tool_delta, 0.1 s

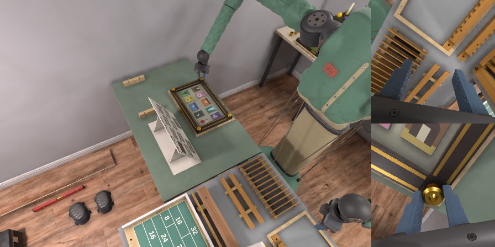R 130 1208 1244, 0 100 0, -95 0 30, 29. L 546 933 165, 0 100 0, -63 0 -78, 58. Base. Camera 1267, 0 83 56, 100 -1 0

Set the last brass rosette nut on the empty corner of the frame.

R499499497500500500495 L501500500 B500500500
